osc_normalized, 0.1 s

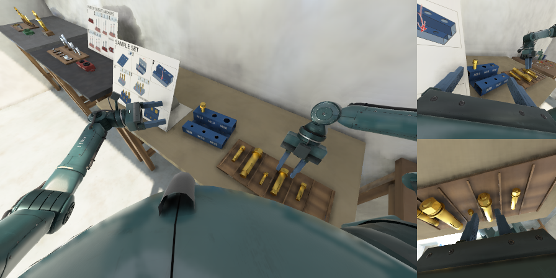R 295 -303 64, -31 32 -89, -71 -70 0, 36. L 571 105 130, 15 -99 -6, -99 -15 0, 98. Base. Head -9 52. Camera 104 -11 523, 62 -9 -78, -15 -99 0

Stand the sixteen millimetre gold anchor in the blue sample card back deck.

[-0.014, 0.013, -0.049, 0.000, 0.000, 0.000, 0.41, 0.000, 0.000, 0.000, 0.000, 0.000, 0.000, -0.78, 0.000, 0.000, 0.000, 0.000, 0.000]
